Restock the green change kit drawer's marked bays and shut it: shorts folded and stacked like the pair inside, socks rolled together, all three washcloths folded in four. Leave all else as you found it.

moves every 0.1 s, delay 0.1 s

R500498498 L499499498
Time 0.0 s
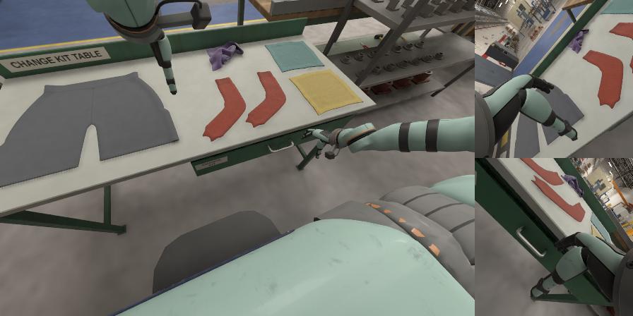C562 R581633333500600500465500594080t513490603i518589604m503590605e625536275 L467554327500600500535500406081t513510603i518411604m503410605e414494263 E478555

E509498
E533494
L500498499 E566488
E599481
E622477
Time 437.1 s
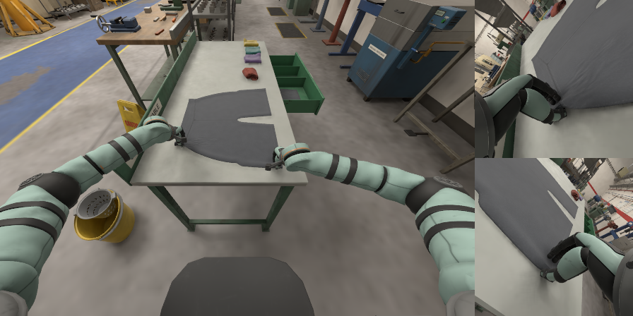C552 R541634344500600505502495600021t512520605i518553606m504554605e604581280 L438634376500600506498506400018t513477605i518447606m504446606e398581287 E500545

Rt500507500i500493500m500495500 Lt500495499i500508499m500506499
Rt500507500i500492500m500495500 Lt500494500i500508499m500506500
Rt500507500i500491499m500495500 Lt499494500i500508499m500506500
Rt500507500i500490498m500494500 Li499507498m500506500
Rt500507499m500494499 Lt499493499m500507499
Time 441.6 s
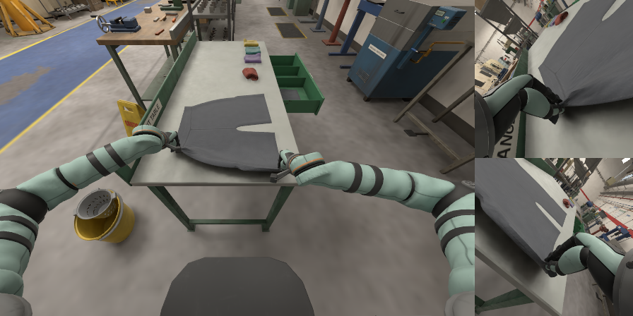C552 R541620330500599513502487599000t511534604i518541605m504541605e611577276 L437626361500599512498512401000t513470605i518458605m503458605e387580277 E500545

R500484490 L501489486502500500500
R500484490501500500500 L501490487
R500483491e502490503 L500490488
R500483492e502489503 L500490488
R500483492e502491502 L500490488501500500500
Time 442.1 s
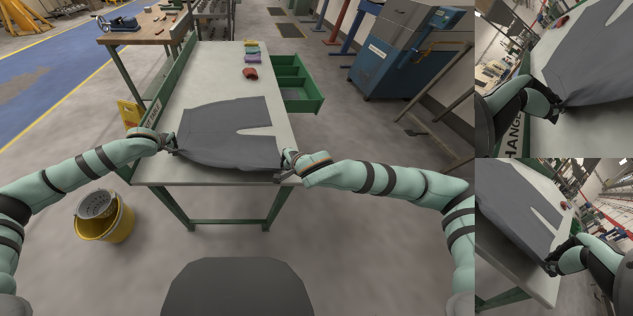C552 R540612325500599515502485599000t511534604i518541605m504541605e613573276 L437622355500599514498514401000t513470605i518458605m503458605e383577274 E500545

R500483492e502491502 L500489488
R501483491501500500500 L500489488
R501482492 L500489488
R500482493 L500488488
R500482493 L501488489501500500500
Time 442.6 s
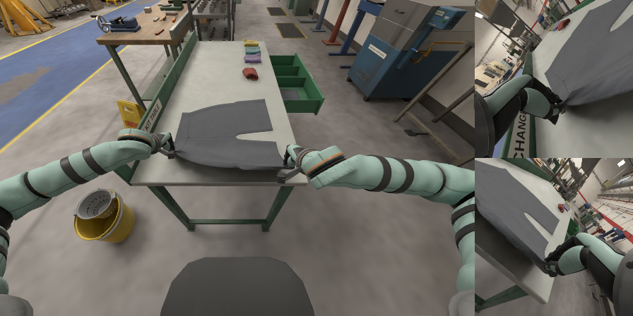C552 R541604321500599516502484599000t511534604i518541605m504541605e614568277 L437617349500599515498515401000t513470605i518458605m503458605e379574271 E500545

R500481493 L500488489
R500481493 L500488489
R499480494501500500500e498496503 L500488489
R498480494e486542500 L501487489
R499481494e465586496 L501487490501500500500
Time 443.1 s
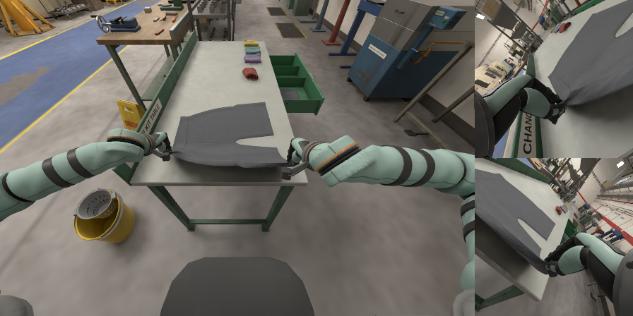C552 R540594318500599516502484599000t511534604i518541605m504541605e614563278 L437611344500599516498516401000t513470605i518458605m503458605e376570268 E500545

R502482496e443595493 L500488491
R503483498e457553498 L500489491
R501489499e484512502 L500490492
Re497501502 L501493494
L501496497
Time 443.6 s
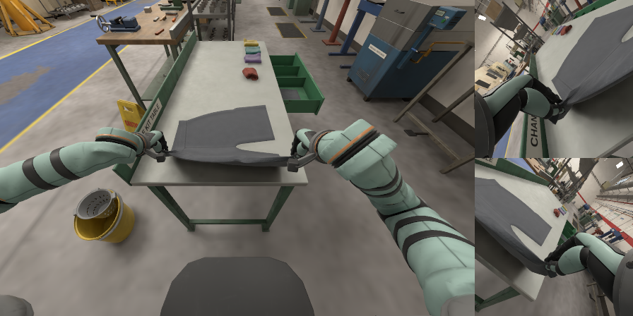C552 R540585317500599516502484599000t511534604i518541605m504541605e597593278 L437605339500599517498517401000t513470605i518458605m503458605e375566266 E500545

hold
hold
hold
hold
hold
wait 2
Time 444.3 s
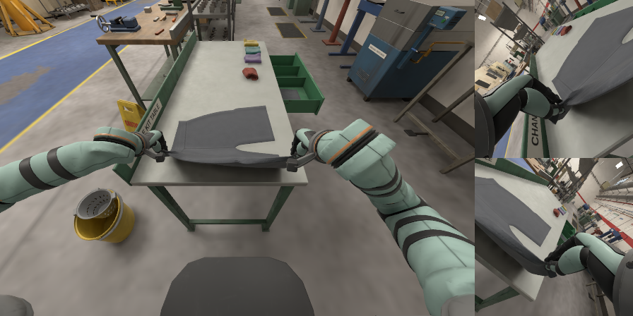C552 R540585317500599517502483599000t512534604i518541605m504541605e597593278 L437605339500599517498517401000t513470605i518458605m503458605e374566266 E500545

hold
L500498499
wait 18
B494500500
B480500500
R501497495501500500500 B468500500
B464500500
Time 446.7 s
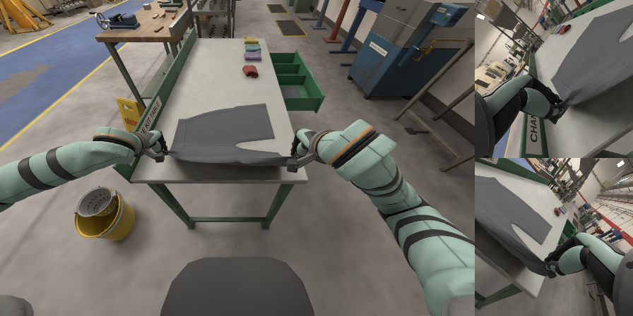C553 R540586316500599516502484599000t511534604i518541605m504541605e597592277 L437605337500599516498516401000t513470605i518458605m503458605e374565265 E500545

B471499500
hold
R500502509
hold
hold
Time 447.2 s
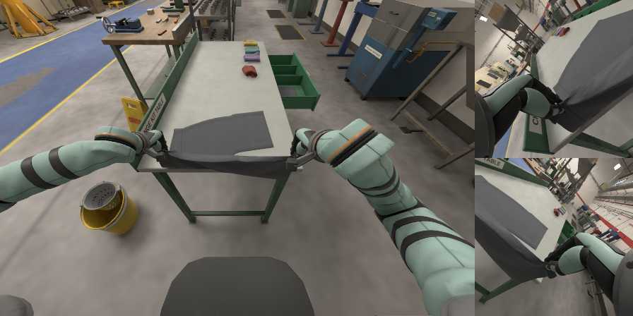C552 R540585318500599517502483599000t511534604i518541605m504541605e596594279 L437605340500599517498517401000t513470605i518458605m503458605e374566268 E500545

hold
hold
hold
hold
hold
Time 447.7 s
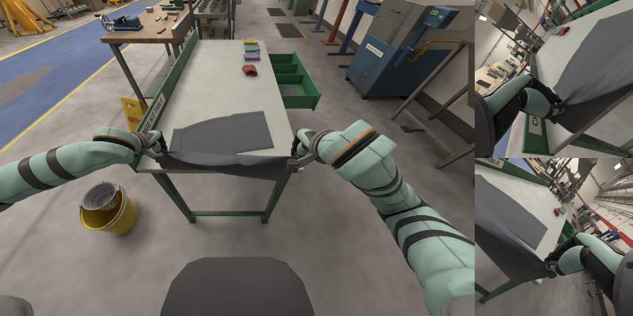C552 R540585317500598517502483598000t511534604i518541605m504541605e597593279 L437604339500598517498517402000t513470605i518458605m503458605e374566267 E500545

hold
hold
hold
hold
hold
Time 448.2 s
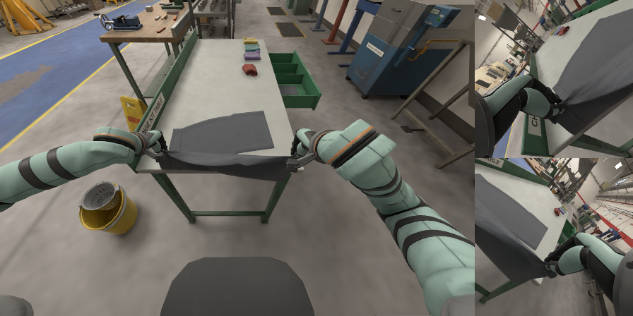C552 R540585317500599517502483599000t511534604i518541605m504541605e597593278 L437605339500599517498517401000t513470605i518458605m503458605e374566266 E500545

hold
hold
hold
hold
hold
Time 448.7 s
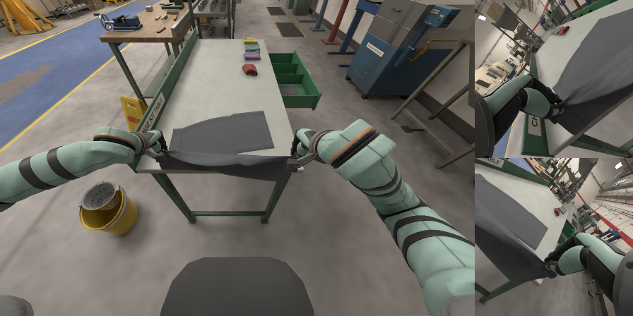C552 R540585317500599517502483599000t511534604i518541605m504541605e596593278 L437605339500599517498517401000t513470605i518458605m503458605e374566266 E500545

hold
hold
hold
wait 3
R500497500 L500498500
R500495503e501495504 L500497501
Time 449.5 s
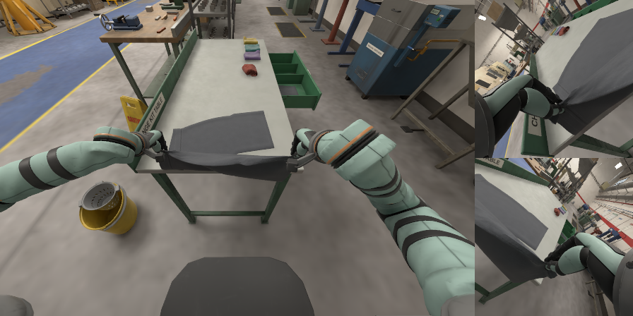C552 R540585317500599517502483599000t511534604i518541605m504541605e596593278 L437605339500599517498517401000t513470605i518458605m503458605e374566266 E500545

R500492507499500500500e503489507 L500496504499500500500
R500490511e503485509 L500495507
R499488514498500500500e502483510 L500493509498500500500
R499486516e500483511 L500493509
R499486517498500500500e499484511 L500493510498500500500
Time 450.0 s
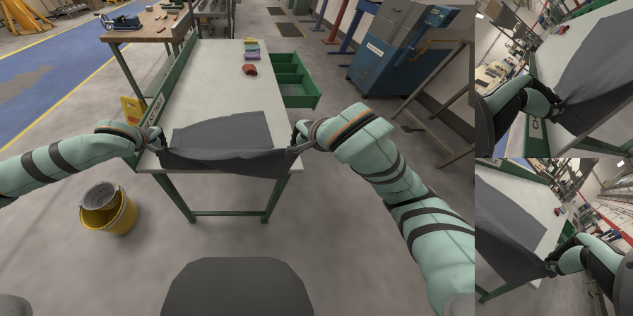C552 R540582323500599515502485599000t511534604i518541605m504541605e598586282 L437603342500599515498515401000t513470605i518458605m503458605e375565269 E500545

R499487517e499485510 L500493511
R499487518499500500500e498486509 L500493511499500500500
R500488518498500500500e498486508 L500494510498500500500
R500490518498500501500e498487507 L499494510498500500500
R499490518499500501500 L499494510498500500500
